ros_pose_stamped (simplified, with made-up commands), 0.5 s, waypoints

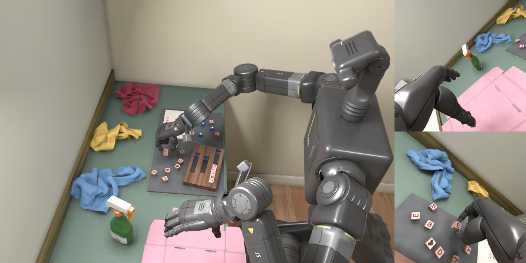R 568 -54 74, 0 0 -100, 99 10 0, 5, tips 15 32 124, 16 59 125, 6 44 64, -10 42 57, -22 41 52. L 377 349 276, 0 0 -100, -100 0 0, 96, tips 15 12 123, 21 -106 124, 4 -106 125, -13 -107 122, -28 -104 102. Base. Camera 337 762 1014, 10 -71 -70, -97 -22 8
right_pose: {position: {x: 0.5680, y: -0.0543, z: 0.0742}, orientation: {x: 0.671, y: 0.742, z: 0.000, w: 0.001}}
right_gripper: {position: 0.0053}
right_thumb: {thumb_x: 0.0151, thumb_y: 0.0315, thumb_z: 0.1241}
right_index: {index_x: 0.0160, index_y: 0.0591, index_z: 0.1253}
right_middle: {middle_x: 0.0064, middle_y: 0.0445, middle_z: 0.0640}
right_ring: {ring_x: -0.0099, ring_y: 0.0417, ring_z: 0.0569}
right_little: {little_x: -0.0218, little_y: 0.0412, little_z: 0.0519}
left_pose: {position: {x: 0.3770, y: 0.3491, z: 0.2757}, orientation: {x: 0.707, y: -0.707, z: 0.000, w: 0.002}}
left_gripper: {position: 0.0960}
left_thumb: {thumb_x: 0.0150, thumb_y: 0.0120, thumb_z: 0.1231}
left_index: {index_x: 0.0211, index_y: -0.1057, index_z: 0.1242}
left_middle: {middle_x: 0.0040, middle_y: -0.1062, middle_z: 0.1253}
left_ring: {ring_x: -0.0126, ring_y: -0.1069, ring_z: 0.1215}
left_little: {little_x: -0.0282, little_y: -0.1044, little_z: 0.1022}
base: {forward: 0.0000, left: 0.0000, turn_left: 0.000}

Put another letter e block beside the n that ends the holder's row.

right_pose: {position: {x: 0.5125, y: -0.0604, z: 0.0731}, orientation: {x: 0.304, y: 0.953, z: 0.002, w: -0.002}}
right_gripper: {position: 0.0000}
right_thumb: {thumb_x: 0.0161, thumb_y: 0.0427, thumb_z: 0.1212}
right_index: {index_x: 0.0177, index_y: 0.0478, index_z: 0.1216}
right_middle: {middle_x: 0.0064, middle_y: 0.0452, middle_z: 0.0633}
right_ring: {ring_x: -0.0099, ring_y: 0.0423, ring_z: 0.0559}
right_little: {little_x: -0.0215, little_y: 0.0414, little_z: 0.0509}
left_pose: {position: {x: 0.3771, y: 0.3497, z: 0.2755}, orientation: {x: 0.707, y: -0.707, z: 0.000, w: 0.001}}
base: {forward: -0.0001, left: -0.0002, turn_left: 0.000}
